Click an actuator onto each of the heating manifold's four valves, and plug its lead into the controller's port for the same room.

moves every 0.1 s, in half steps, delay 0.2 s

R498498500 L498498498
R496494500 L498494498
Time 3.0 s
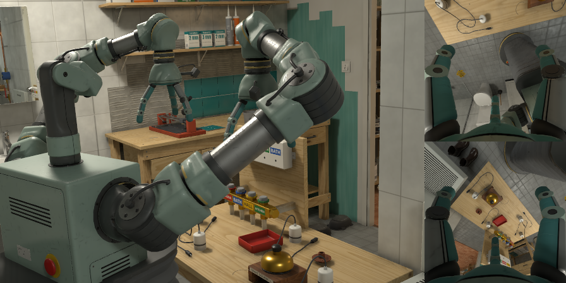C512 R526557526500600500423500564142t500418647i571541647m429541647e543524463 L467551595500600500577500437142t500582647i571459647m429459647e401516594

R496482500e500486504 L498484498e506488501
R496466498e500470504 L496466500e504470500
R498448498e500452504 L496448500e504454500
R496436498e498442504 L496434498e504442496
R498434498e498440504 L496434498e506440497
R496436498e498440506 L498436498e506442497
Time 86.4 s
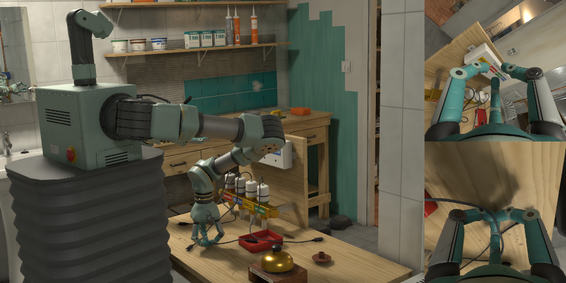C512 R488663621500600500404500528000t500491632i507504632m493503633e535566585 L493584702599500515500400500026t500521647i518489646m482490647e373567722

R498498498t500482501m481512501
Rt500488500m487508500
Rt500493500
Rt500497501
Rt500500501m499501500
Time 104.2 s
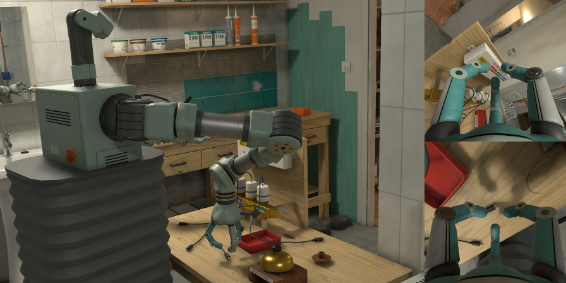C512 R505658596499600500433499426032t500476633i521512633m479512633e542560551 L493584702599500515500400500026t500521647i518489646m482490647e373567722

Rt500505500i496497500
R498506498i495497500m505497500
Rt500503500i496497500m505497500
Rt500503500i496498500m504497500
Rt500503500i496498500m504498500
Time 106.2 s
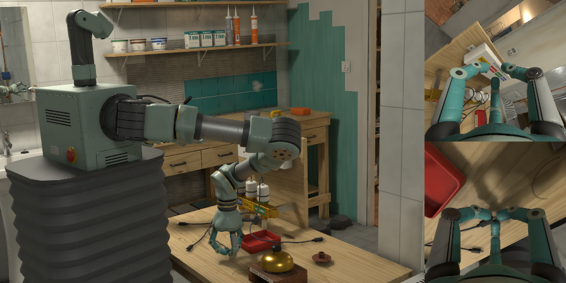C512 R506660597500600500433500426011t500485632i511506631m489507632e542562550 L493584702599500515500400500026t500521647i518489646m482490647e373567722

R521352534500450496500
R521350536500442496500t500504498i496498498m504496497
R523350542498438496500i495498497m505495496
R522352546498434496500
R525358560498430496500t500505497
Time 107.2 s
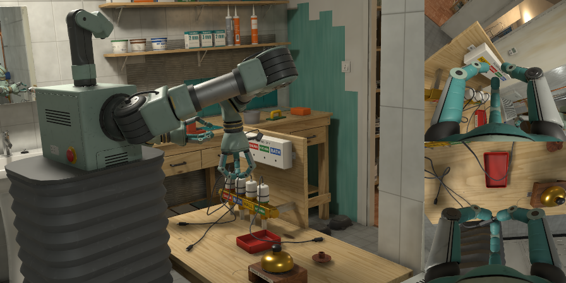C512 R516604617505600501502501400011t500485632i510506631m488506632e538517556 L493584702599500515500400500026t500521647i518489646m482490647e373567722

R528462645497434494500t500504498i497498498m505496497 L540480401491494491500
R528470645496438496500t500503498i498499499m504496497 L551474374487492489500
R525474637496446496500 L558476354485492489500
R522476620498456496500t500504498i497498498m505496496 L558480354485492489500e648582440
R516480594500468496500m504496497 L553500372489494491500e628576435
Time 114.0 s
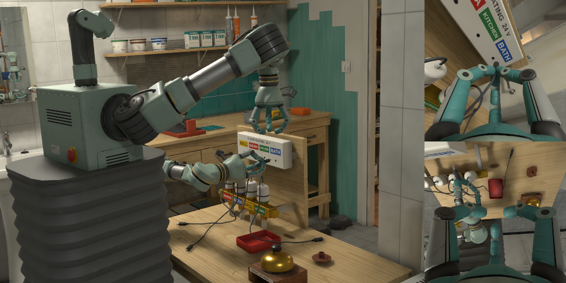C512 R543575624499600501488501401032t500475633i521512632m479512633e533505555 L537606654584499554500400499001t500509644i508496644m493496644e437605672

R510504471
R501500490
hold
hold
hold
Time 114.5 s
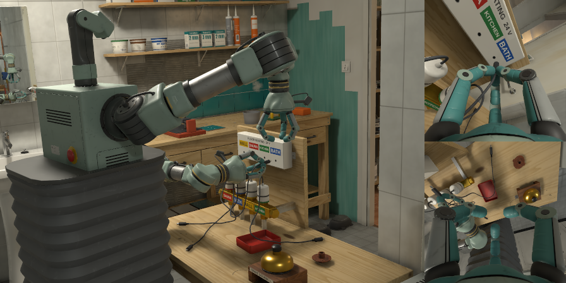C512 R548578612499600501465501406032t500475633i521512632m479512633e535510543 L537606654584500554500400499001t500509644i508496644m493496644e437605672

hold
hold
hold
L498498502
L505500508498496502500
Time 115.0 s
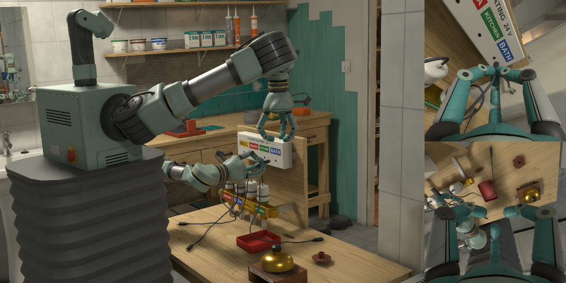C512 R548578612500600500466500406032t500475633i521512632m479512633e535510543 L537606654584499554500400500001t500509644i508496644m493496644e437605672

L515502515498494504500
L521500518498494504500
L523498516
L517498513
L511498509
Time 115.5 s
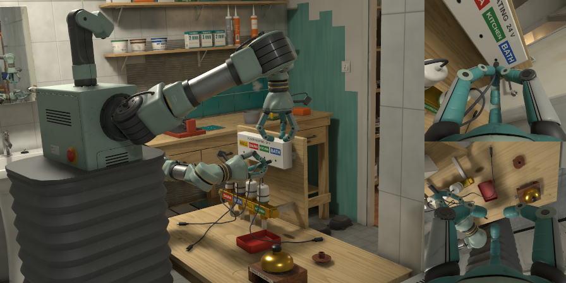C512 R548578612500600500466500406032t500475633i521512632m479512633e535510543 L539607656583501556501400500001t500509644i508496644m493496644e438604671

R496496500 L511496509
L513494509
L513494509
hold
L505494508500500500500
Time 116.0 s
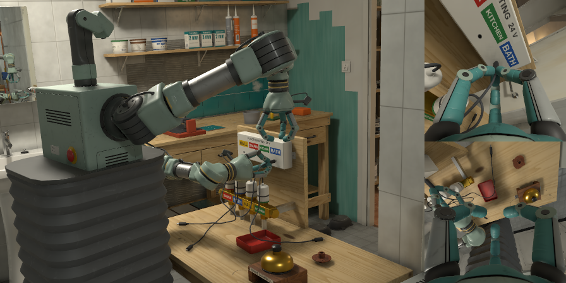C512 R548577612500600500466500406032t500475633i521512632m479512633e535510543 L542607658583502556502400501001t500509644i507496644m493496644e440602670

hold
L505494508
hold
L509494509
L513494511
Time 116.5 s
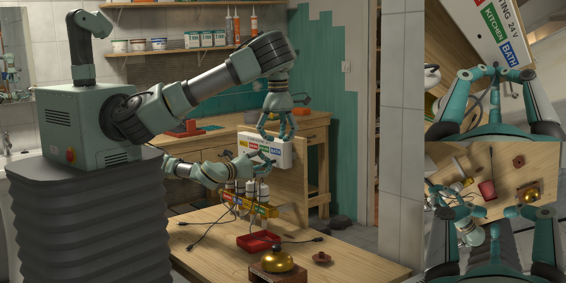C512 R548577612500600500466500406032t500475633i521512632m479512633e535510543 L543607658583502556502400501001t500509644i508496644m493496644e440602670

L519496516
L521496516
L521496516
hold
hold
hold
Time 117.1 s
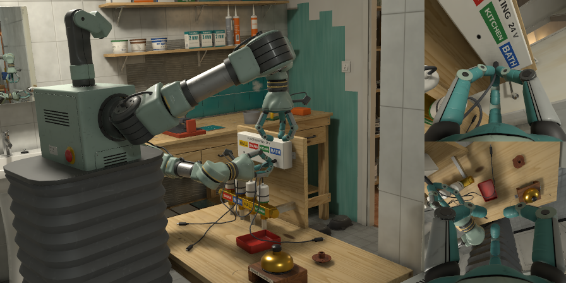C512 R547577612500600501466500406032t500475633i521512632m479512633e535510543 L544607659583502556502400501001t500509644i508496643m493496643e441601670

hold
L507496507
L496496500
L494496498
hold
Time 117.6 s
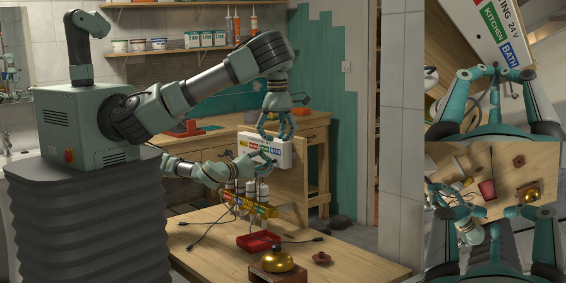C512 R547577612500600500466500406032t500475633i521512632m479512633e535510544 L544607659582502556502400501001t500509644i508495643m494496643e441601670

hold
L496496498
hold
hold
hold
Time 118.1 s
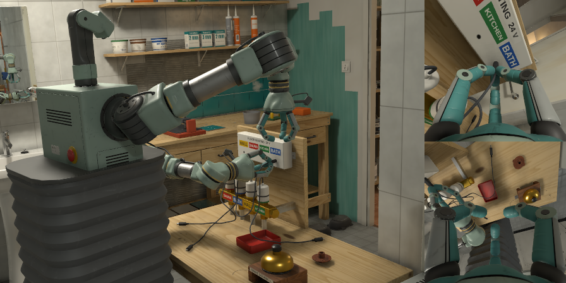C512 R548578612500600500466500406032t500475633i521512632m479512633e535510543 L543607659582502557502400501001t500509644i508496644m494496643e440602670

R512522505500508500500 L500496500
R527550510500518500500 L502496502
R549588516500534500500 Lt500491495i486508491m513508491
R562612521500546500500 Lt500502500i499500499m500500499
R572628524500558500500 Lt500510503i509495503m490495503
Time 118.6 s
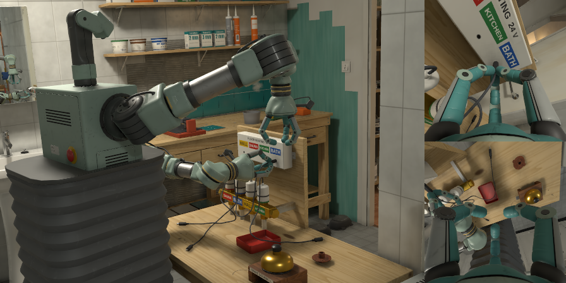C512 R551582613500600500460500408032t500475633i521512632m479512633e536511544 L543607659582502556502400501001t500509644i508496644m494496644e440602670

R574632526500564498500 L498496500t500511503i510494503m488494503
R574632524500568498500 L475494486t500511503i510494503m489494503
R570632524500570498500 L448484472t500504501i505497501m495497501
R566634522500568498500 L433446464i501499500e481516508
R562634521500566498500 L430406478500502498500t500499500
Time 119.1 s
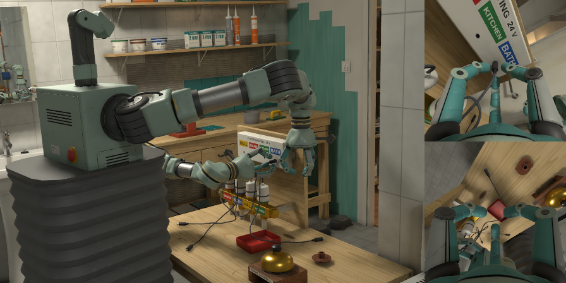C512 R567609618499600500426499433032t500475633i521512632m479512633e541527554 L543607658583502556502400501026t500522647i518490647m482490647e440602670

R557628519500558498500 L430394522500506498500
R549618516500548498500 L426410574500512498500
R535594513500534498500 L420440618502514498500
R521568512500522498500 L416460635502518498500e391438655
R509536507502512498500 L418472638502516496500e377428648
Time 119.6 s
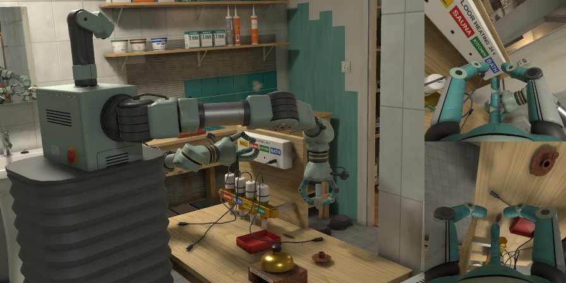C512 R580637622499600500405499470032t500475633i521512632m479512633e542548568 L528591660585502553502400501026t500521647i518489647m482489647e434603678

R502512500502506498500 L423476630500516496500
L437482605500512498500
R496496496 L453484576
L472490542500504500500
hold
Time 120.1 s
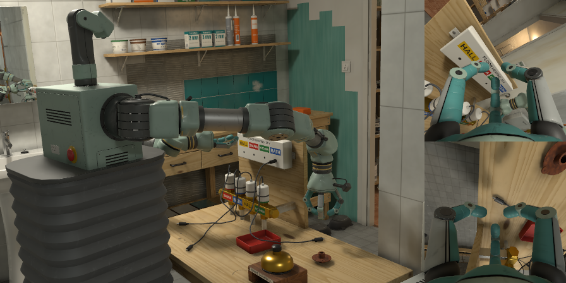C512 R582644623500600500402500478032t500475633i521512632m479512633e540555573 L514586685590500544500400500026t500521647i518489647m482489647e410590707

hold
hold
hold
hold
hold
hold
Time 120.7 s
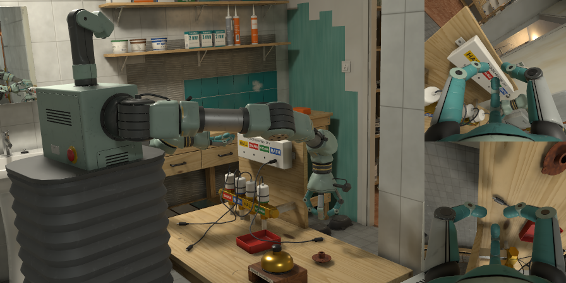C512 R582644623500600500403500478032t500475633i521512632m479512633e540555573 L511585691591500542500400500026t500521647i518489647m482489647e404587711

R494494499
hold
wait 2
R496518500
R494542499
R494574501500502500500
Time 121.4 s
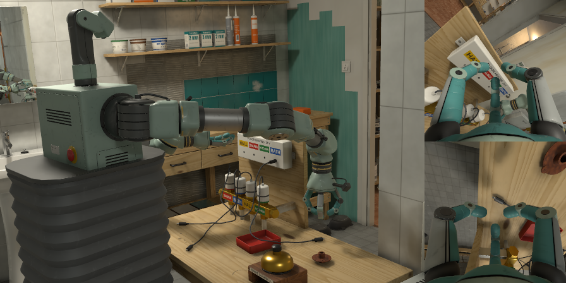C512 R582644623500600500403500478032t500475633i521512632m479512633e541555573 L511585690591500542500400500026t500521647i518489647m482489647e404587711

R494590501
R496588500
R494572499
R496548498
R494530498t500505500i497498500m504498500
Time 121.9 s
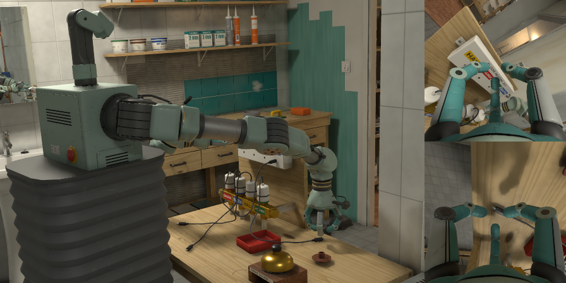C512 R581660624499600500402499479032t500475633i521512632m479512633e537566578 L511585691591500542500400500026t500521647i518489647m482489647e404587711

R494514498t500506500i496498500
Rt500506500i496498500m504497500
Rt500504500i496498500m504497500
Rt500503500i496498500m504497500
Rt500503500i496498500m504498500
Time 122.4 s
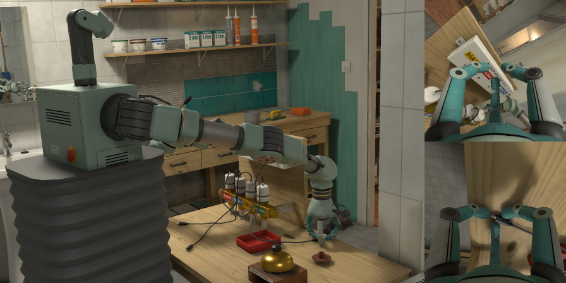C512 R582665624500600501402500479022t500482633i517510632m483510633e535573582 L511585690591500542500400500026t500521647i518489647m482489647e404587711

Rt500503500i496498500m504498500 L498498500
Rt500504500i496498500m504498500
Rt500500499i499499499m502499499
Rt500501498i496498497m504498497
Rt500503497i494496495m507497495
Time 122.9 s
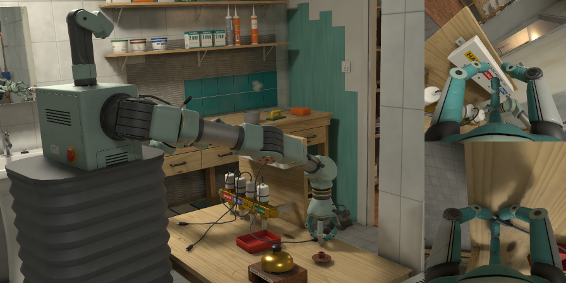C512 R582665624500600501402500479014t500485633i513508633m488507633e534573582 L511585691591500542500400500026t500521647i518489647m482489647e404587711

hold
R494496498m506497496
R494490498
R494484498
R494470496m505498497
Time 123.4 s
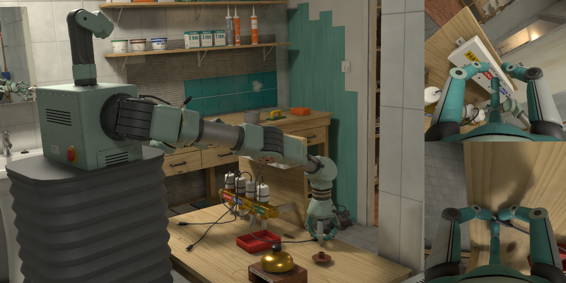C512 R581665624500600500402500479012t500485631i513507631m489506631e534573582 L511585691591500542500400500026t500521647i518489647m482489647e404587711

R492452495
R487420493
R479392490
R467364487500500498500
R455350486e523378436
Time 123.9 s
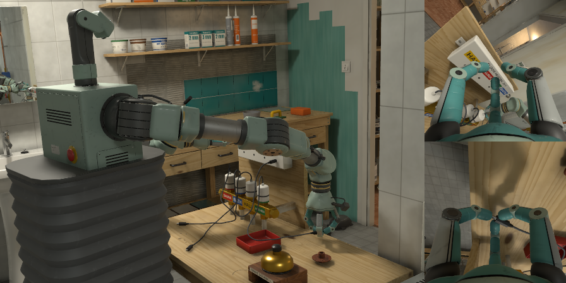C512 R581659623500600500402500479012t500485631i513507631m488506631e538567577 L511585691591500542500400500026t500521647i518489647m482489647e404587711

R441342485500500496500
R431344486
R423346485500500496500
R419350489
R416352497500498496500
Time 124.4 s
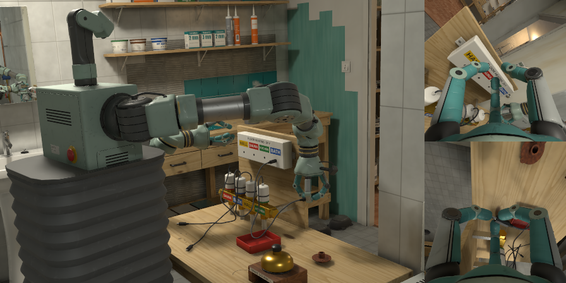C512 R571626621503600501402503479012t500485631i513507631m488506631e543541562 L511585690591500542500400500026t500521647i518489647m482489647e404587711

R411356509
R405368536500498496500
R400386562500500496500 L496496496
R402418596e476444592 L492490475496508496500
R408448621498500496500 L488482447493516491500
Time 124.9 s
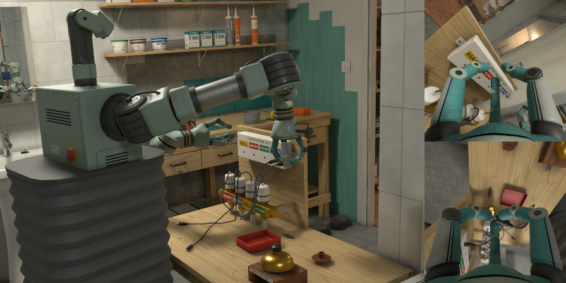C512 R553597623506600502403506478012t500485631i513507631m488506631e540522553 L511585690591500542500400500026t500521647i518489647m482489647e404587711

R412474637 L482472408485528485500
R418488644500500496500 L480470384481536482500
R424494638 L488488385485530485500
R431496625502500496500 L500512402491520489500e527534470
R446498596 L512532429
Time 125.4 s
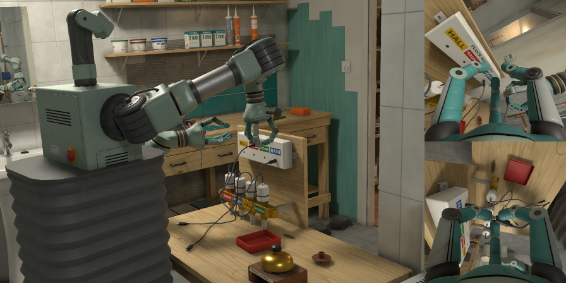C512 R535589649509600501403509478012t500485631i513507631m488506631e534514576 L509581675596495528493401509026t500521647i518489647m482489647e404589709

R460498567 L520536454
R479498536 L520530476
L521518488
hold
hold
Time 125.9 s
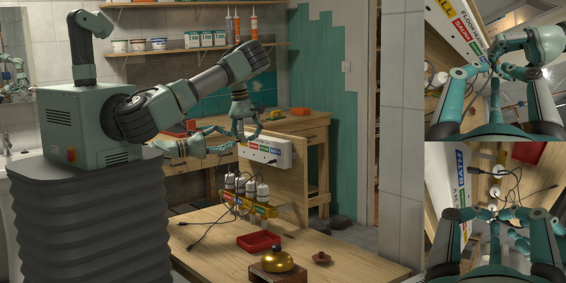C512 R526588666510599502403510478012t500485631i513507631m488506631e526515595 L512587663597493522490401512026t500521647i518489647m482489647e409596703

hold
hold
hold
hold
R500498498
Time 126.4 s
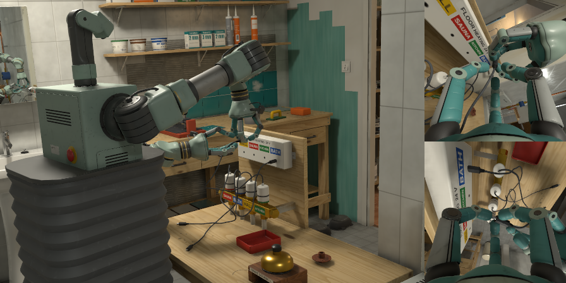C512 R526588666510599502403510478012t500485631i513507631m488506631e526515596 L513587663597493522490401512026t500521647i518489647m482489647e410596702

hold
hold
hold
R498498498 L506496502500502498500t500496499i497502500m503502500
L516496505502504494500t500496498i496502498m504502498
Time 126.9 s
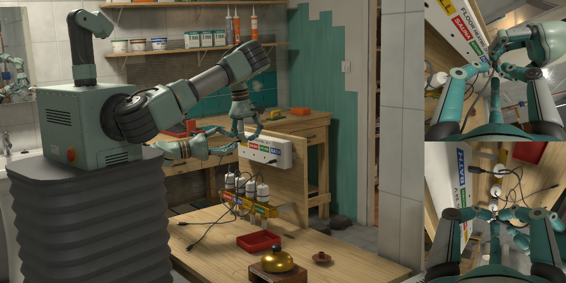C512 R526589666510599502403510478012t500485631i513507631m488506631e526515596 L513587663597493522490401512026t500521647i518489647m482489647e410596702

L521496508503504492500t500489495i488507494m512507494
Ri494498497m505497497 L520498506503504492500t500498499i497502499m503502499
Lt500493497i490506495m510506495
L504498498t500504503i504498504m496498504
L500496498t500498500i496502499m504502499
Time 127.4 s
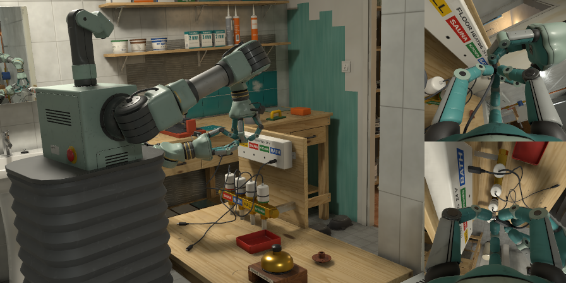C512 R526589666510599502403510478012t500485631i513507631m488506631e526515596 L517587664597489520486402511009t500513644i511494644m489494644e411595703

Lt500493497i490505495m510505495
Lt500485492i481511487m518510487
Lt500485492i480511486m519511486
Lt500486492i480511485m520511485
hold
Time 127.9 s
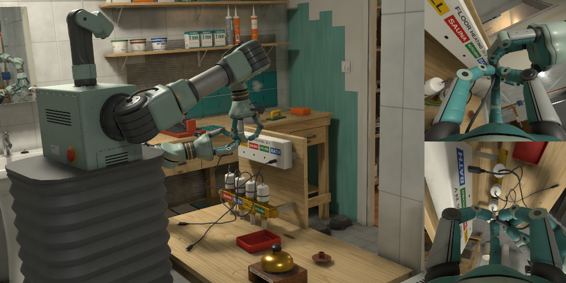C512 R526588666510599502403510478012t500485631i513507631m488506632e526515596 L517587664597488520486402511002t500509643i508496643m492496643e411595703

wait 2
Ri495498497m504498497
Rt500501499i498499499m502499499
Rt500499500i501500500m499500500
Rt500498500i502501500m498501500
Rt500497500i503502500m497502500
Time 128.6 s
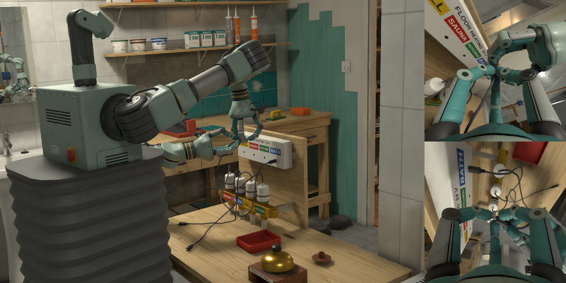C512 R526588666510599502403510478013t500485631i513507631m488506632e526515596 L517587664597489519486402511002t500508643i508496644m492496643e411595703

Rt500496500i503502500m497502500
R498498498t500495501i504502501m495504501
Ri503502501
hold
hold
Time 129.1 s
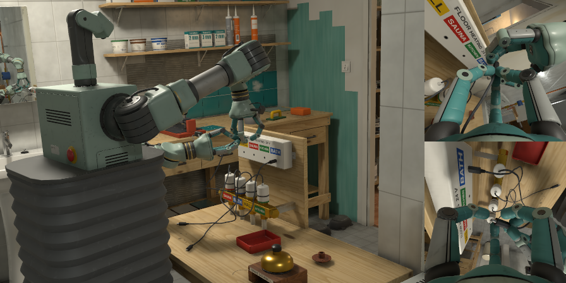C512 R526589666510599502403510478024t500480632i517510632m483509632e526515596 L517587664597488520486402511001t500508643i508496644m493497643e411595703

R498494498
R498472498
R498444496t500497500i503502500m498502500 L500498498
R497408486500496500500 L510506501502494504500
R493390469500492500500i502501500 L522520502503484506500
R489412435498468506500 L540542505509464515500
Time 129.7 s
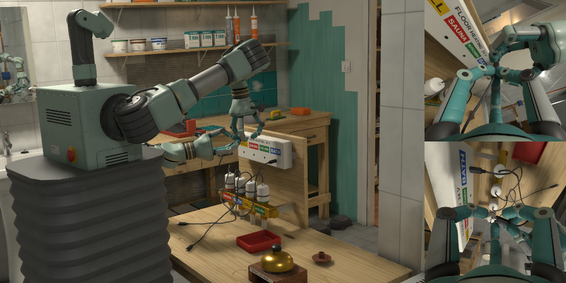C512 R527585666510599502403510478028t500478632i519511632m481511633e526513595 L517587664597488520486402511001t500508643i508496644m493497643e411595703

R488458403495442510500 L552562504512446521500
R490512387493420515500 L550574504512444523500
R491544391493410515500 L540574503510452521500e560548405
R492566407493408511500 L524560504507470513500
R487576421496406506500 L511542507
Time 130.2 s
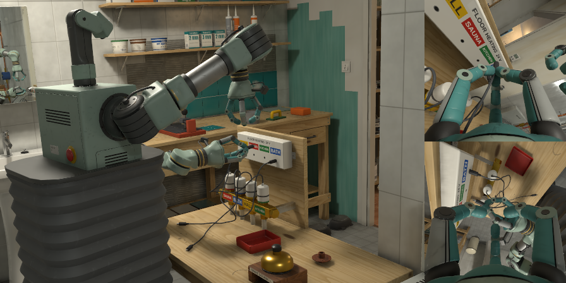C512 R525572653505600502412506453033t500476632i521512632m479512633e528505581 L525597666590496543494400503001t500508643i508496644m493497643e421604689

R485582435498412502500 L501522506
R485580443498422500500
R490570453498442500500
R493552463500460500500
R496530480500478500500
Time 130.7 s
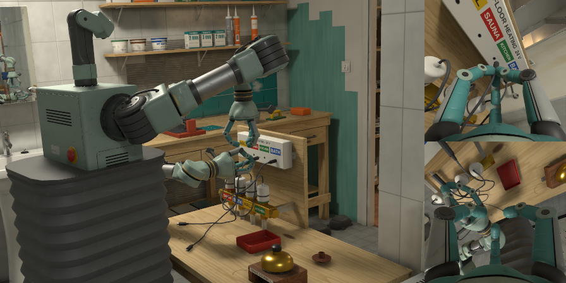C512 R523586637500600500454500411033t500476632i521512632m479512633e535513568 L528606668584499554500400499001t500508643i508496644m493497643e425608682

L498498500
R496502498
hold
hold
hold
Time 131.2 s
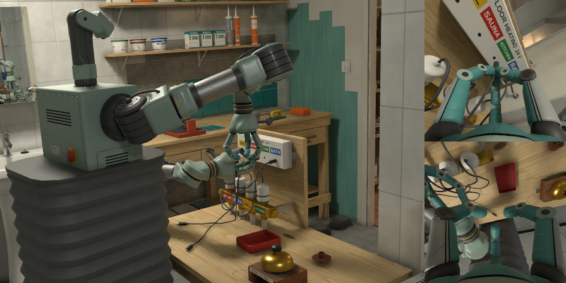C512 R522595631500600500476500403033t500476632i521512632m479512633e537517565 L528606667584500554500400500001t500508643i508496644m493497643e426608681

hold
hold
R496496502
hold
hold
hold
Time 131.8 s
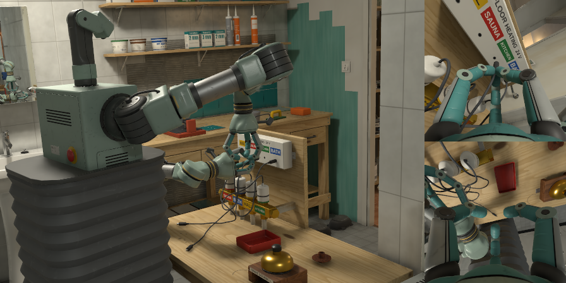C512 R522595631500600500476500403033t500476632i521512632m479512633e537517565 L528606668584500554500400500001t500508643i508496644m493497643e426608681

hold
L503498506498496504500
L513500513496494506500
L521500518
L521500518498496502500
L517498513
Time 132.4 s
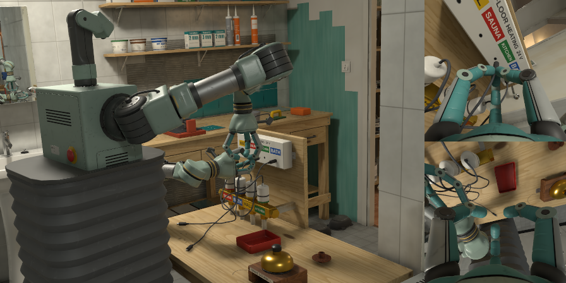C512 R522595631500600500476500403033t500476632i521512632m479512633e537517565 L529606669583502555501400501001t500508643i508496644m493497643e426607681

L511496509
L511496509
L513494509
L511494509
hold
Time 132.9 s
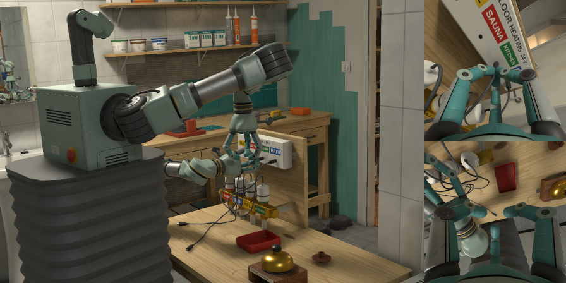C512 R522595631500600500476500403033t500476632i521512632m479512633e537517565 L533607671582503557502400502001t500508643i508496644m493497643e429606680

hold
hold
hold
hold
hold
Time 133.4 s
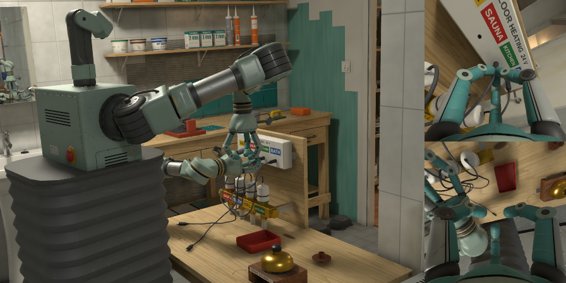C512 R522595631500600500476500403033t500476632i521512632m479512633e537517565 L534607671582503557503400502001t500508643i508496644m493497643e430605680

hold
L507496509
L513496513
L519496516
L521494518
L521494518
hold
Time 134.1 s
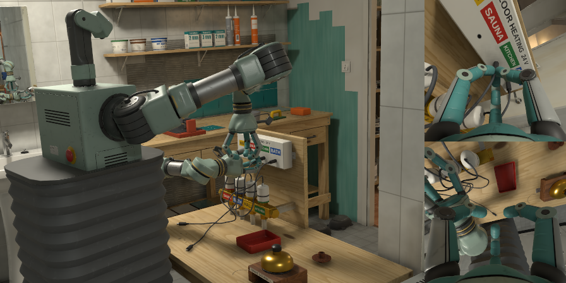C512 R522595631500600500476500403033t500476632i521512632m479512633e537517566 L535607672582503557503400502001t500508643i509496644m493497642e430605680

R504502502500500500500 L519496518
Lm519510488
hold
hold
L505496508
